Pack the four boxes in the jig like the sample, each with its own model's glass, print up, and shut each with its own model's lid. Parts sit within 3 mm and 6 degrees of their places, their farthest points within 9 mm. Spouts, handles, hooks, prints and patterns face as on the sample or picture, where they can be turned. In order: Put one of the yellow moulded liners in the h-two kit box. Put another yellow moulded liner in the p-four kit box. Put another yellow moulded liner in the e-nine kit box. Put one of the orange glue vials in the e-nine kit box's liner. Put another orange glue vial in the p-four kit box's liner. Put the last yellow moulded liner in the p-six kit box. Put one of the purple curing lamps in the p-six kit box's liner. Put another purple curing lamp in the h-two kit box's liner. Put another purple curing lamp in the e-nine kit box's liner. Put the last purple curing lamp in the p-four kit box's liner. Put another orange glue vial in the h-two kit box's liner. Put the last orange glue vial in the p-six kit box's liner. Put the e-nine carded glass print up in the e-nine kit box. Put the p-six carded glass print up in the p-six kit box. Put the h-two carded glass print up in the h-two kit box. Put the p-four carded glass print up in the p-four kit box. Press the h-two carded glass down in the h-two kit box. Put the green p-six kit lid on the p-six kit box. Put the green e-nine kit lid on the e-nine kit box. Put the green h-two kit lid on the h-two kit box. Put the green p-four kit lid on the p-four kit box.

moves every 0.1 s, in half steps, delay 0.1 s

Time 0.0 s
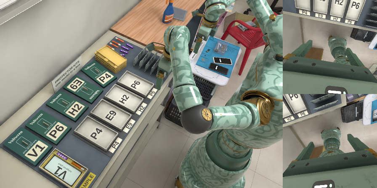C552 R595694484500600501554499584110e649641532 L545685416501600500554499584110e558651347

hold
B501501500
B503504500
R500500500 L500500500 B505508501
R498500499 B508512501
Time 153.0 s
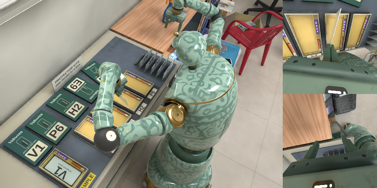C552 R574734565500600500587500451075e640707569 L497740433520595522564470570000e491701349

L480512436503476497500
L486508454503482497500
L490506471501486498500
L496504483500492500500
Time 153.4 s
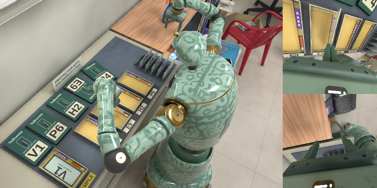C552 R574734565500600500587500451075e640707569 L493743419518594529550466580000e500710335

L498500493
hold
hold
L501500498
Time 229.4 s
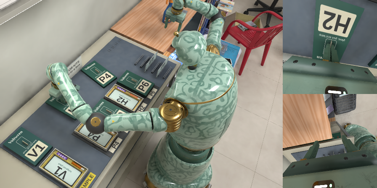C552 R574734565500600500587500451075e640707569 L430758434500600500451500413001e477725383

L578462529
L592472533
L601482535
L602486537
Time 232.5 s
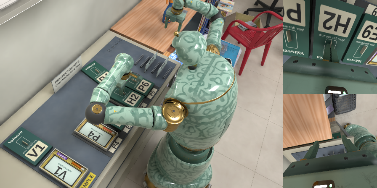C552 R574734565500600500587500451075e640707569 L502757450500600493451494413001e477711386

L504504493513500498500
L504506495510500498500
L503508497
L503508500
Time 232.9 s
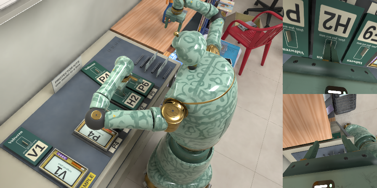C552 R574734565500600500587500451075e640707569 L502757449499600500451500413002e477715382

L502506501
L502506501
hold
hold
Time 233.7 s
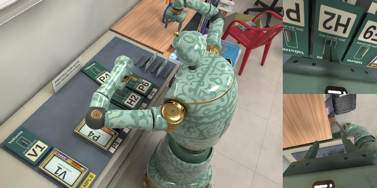C552 R574734565500600500587500451075e640707569 L501757449500600500451499413002e477715383

L500504500
L500508500500500500500
hold
hold
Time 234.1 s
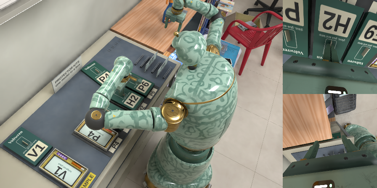C552 R574734565500600500587500451075e640707569 L501758449500600500451500413001e477716382

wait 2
L501508498
L501514498
L501518498
L501516498
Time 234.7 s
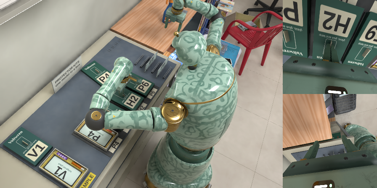C552 R574734565500600500587500451075e640707569 L501760449500600500451500413001e477717382

L501514498
hold
hold
L501506498
L501502498500500500523
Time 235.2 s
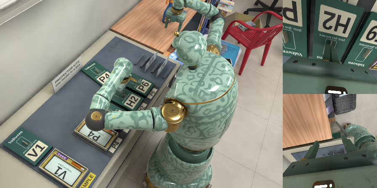C552 R574734565500600500587500451075e640707569 L501760449500600500451500413001e477718382

L501500498
hold
hold
L502498501
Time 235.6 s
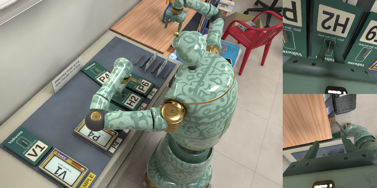C552 R574734565500600500587500451075e640707569 L501760449501600500451500413024e477717382

L500480503
L496460507
L476460529500504500500
L452472554500508500522
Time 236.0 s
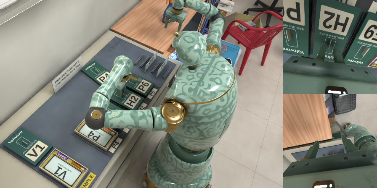C552 R574734565500600500587500451075e640707569 L501756450500600500451500413024e477714383

L439484569500510500500
L435488574502508501500
L434490575500508503500
L433490577500510503500
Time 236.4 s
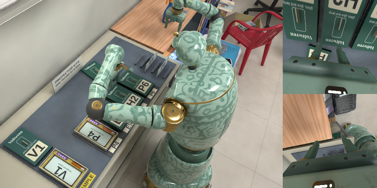C552 R574734565500600500587500451075e640707569 L489752464501600500446500416046e476713394

L433492577502510501500
L434496575502510501500e515518578
L438502571502510501500
L443508564502508501500
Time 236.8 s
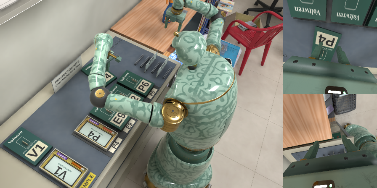C552 R574734565500600500587500451075e640707569 L474750481501600499440500420046e479714411

L453512552
L464512540502504504500
L474508528502504504500
L486506517
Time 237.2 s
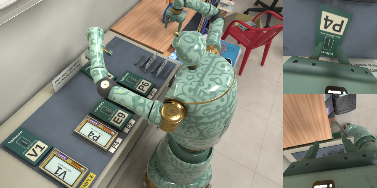C552 R574734565500600500587500451075e640707569 L464752493501600500436500423046e484717426

L494504508502502501500
hold
hold
hold
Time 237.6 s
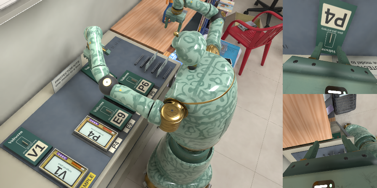C552 R574734565500600500587500451075e640707569 L461753495500600500435500424046e486717429

hold
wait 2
L507508495500500500470
L512518492
L512520492500498500500
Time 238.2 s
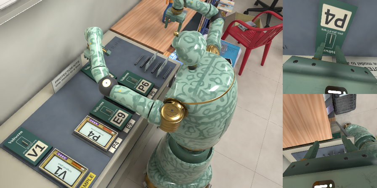C552 R574734565500600500587500451075e640707569 L462755494500600500435500424020e485718428

L511518493
L507520495
L503524497
L500524500
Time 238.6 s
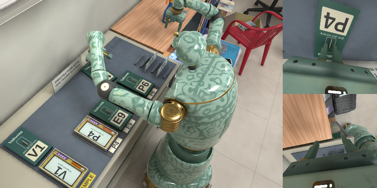C552 R574734565500600500587500451075e640707569 L464759493500600500436500423016e484722426

L500520500
L503510500
L501502498
hold
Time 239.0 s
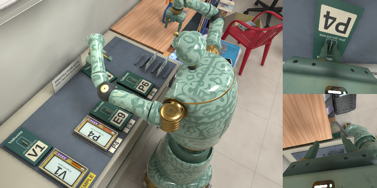C552 R574734565500600500587500451075e640707569 L464763493500600500436500423016e484725425

L501498498500500500484
hold
hold
L500500500
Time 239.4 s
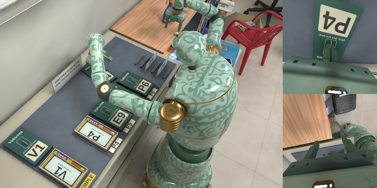C552 R574734565500600500587500451075e640707569 L464763493500600500436500423001e484725425

L500496500
L501474498
L501452493
L504448461500498500500
L507458427500496500500
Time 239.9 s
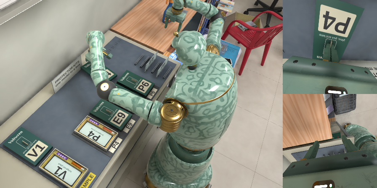C552 R574734565500600500587500451075e640707569 L464756492500600500436500423001e484721425

L506470403500494500500
L506476393498494499500
L509482390498494499500
L509488390498494499500
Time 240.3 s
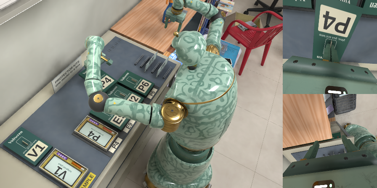C552 R574734565500600500587500451075e640707569 L465750471499600500439500421001e477717405

L508492389500494497500
L509496387500492497500
L509498387498492499500
L510500388498494499500
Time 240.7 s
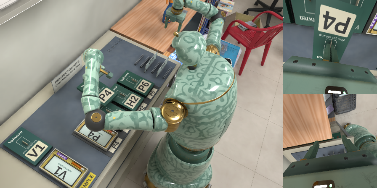C552 R574734565500600500587500451075e640707569 L467749447499600501443500418001e477716381

L509500390498494499500
L508500389498492499500
L508500391498492499500
L508504400498492499500
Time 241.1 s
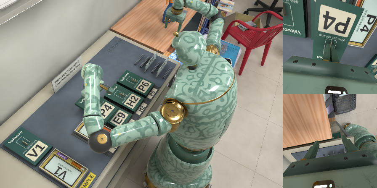C552 R574734565500600500587500451075e640707569 L468749423499600501448500415001e484716358

L507510417
L504516436498498499500
L504518459
L502516479
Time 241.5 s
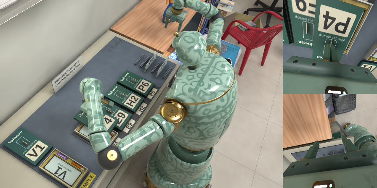C552 R574734565500600500587500451075e640707569 L469752407500600500450500413001e493717342

L501508490
hold
hold
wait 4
L503502481496500499500
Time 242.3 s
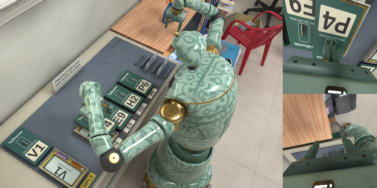C552 R574734565500600500587500451075e640707569 L469753405500600500450500413001e495718340

L504506464492500501500
L505506460492500501500
L504504467493498499500
L501508480
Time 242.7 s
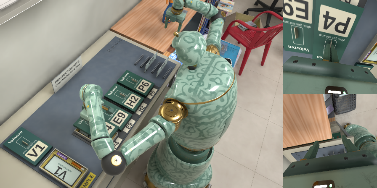C552 R574734565500600500587500451075e640707569 L470754399500600496450496413001e498718337

L501512493
L504510493
L505504488
L503502490507500501500
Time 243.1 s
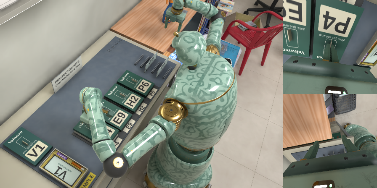C552 R574734565500600500587500451075e640707569 L470757396500600494451495413001e500718335

L502504494513500500500
L501506496508500499500
L501508498
L500508500
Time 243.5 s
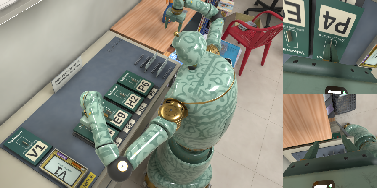C552 R574734565500600500587500451075e640707569 L470757395499600500451500413001e503718332

L499508502500500497500
hold
hold
hold
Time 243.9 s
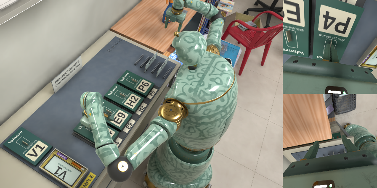C552 R574734565500600500587500451075e640707569 L470758395499600500451500413002e503718332

hold
L502506501
L502514501
L502518501
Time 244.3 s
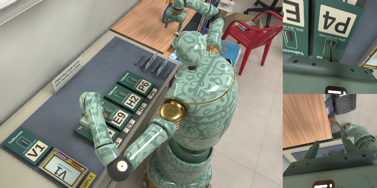C552 R574734565500600500587500451075e640707569 L470759395500600500451500413001e503719332

L500516500
L501514498
hold
hold
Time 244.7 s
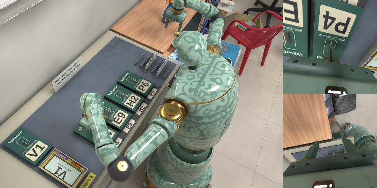C552 R574734565500600500587500451075e640707569 L470760395500600500451500413001e503719332

hold
L500508500
L501502498500500500523
L501500498
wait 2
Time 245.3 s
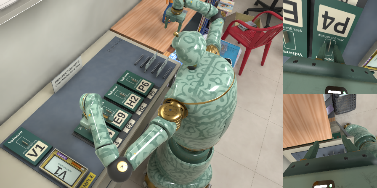C552 R574734565500600500587500451075e640707569 L470760395500600500451500413024e503719332

L502496501
L502478501
L500456500
L500434500
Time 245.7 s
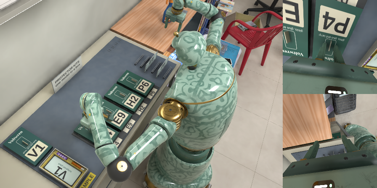C552 R574734565500600500587500451075e640707569 L470758395500600500451500413024e503719332

L500424500
L500436500
L500456500
L501478498
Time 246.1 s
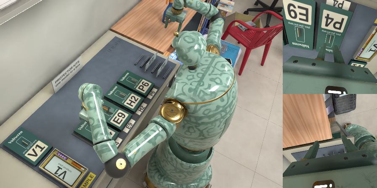C552 R574734565500600500587500451075e640707569 L470744395500600500451500413024e500716335

hold
hold
L500500500
hold
hold
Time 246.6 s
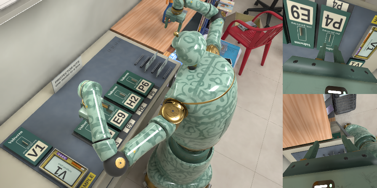C552 R574734565500600500587500451075e640707569 L470741395500600500451500413024e500715335

hold
hold
hold
hold
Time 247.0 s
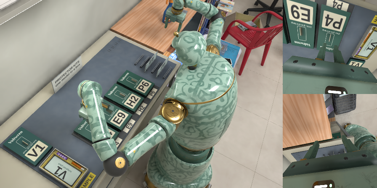C552 R574734565500600500587500451075e640707569 L470741395500600500451500413024e499715336

hold
hold
hold
hold
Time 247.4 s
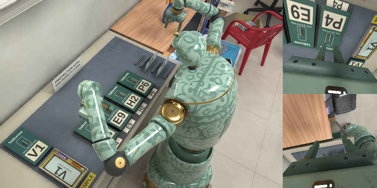C552 R574734565500600500587500451075e640707569 L470741395500600500451500413024e499715336

done
